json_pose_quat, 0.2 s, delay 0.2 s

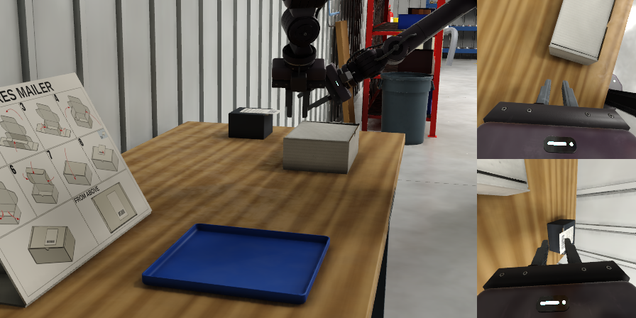R 660 -297 119, 82 21 -53, 51 14 85, 32. L 514 128 164, 17 -39 -90, -92 -39 0, 22. Base. Camera -24 1467 400, 44 -87 -23, -89 -45 0
{"right": {"position": [0.660, -0.297, 0.119], "rotation": [0.299, 0.533, 0.694, 0.381], "gripper": 0.032}, "left": {"position": [0.514, 0.128, 0.164], "rotation": [0.121, 0.814, -0.537, 0.183], "gripper": 0.022}, "base": [0.000, 0.000, 0.000]}

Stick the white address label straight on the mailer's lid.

{"right": {"position": [0.714, -0.331, 0.108], "rotation": [0.327, 0.542, 0.663, 0.400]}, "left": {"position": [0.514, 0.128, 0.163]}}
